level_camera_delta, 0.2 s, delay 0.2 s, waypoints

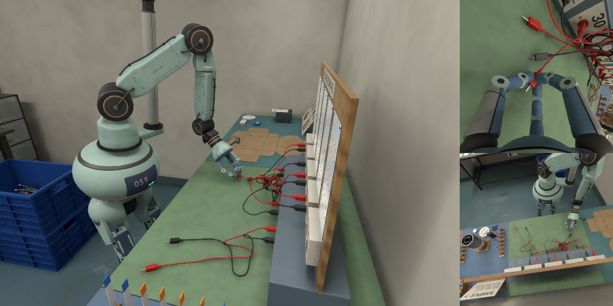R 27 519 975, 58 70 -43, -24 -35 -90, 7, tips 0 -13 146, 7 4 144, -11 8 146. Base. Camera 556, 0 40 92, 100 1 0

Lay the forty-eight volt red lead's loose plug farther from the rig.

R502496519500516500493t500517490i488493491m519484485 B499500500
